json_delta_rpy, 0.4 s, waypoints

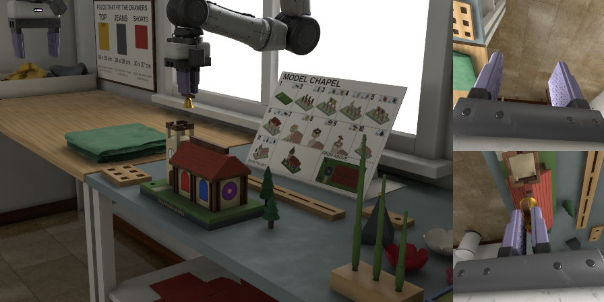R 122 -5 271, 1 0 -100, -3 -100 0, 11. L 262 291 358, 0 0 -100, 2 100 0, 62. Base. Camera -938 709 459, 76 -59 -26, -61 -79 1

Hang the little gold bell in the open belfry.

{"right": {"position": {"x": -1.7, "y": -0.4, "z": 0.0}, "rotation": {"roll": 0.0, "pitch": 0.1, "yaw": 0.0}, "grip": 0.00}, "left": {"position": {"x": -1.7, "y": -0.2, "z": -0.5}, "rotation": {"roll": 0.0, "pitch": 0.1, "yaw": 0.0}}, "base": {"forward": 43.6, "left": 0.0, "turn_left": 0.0}}
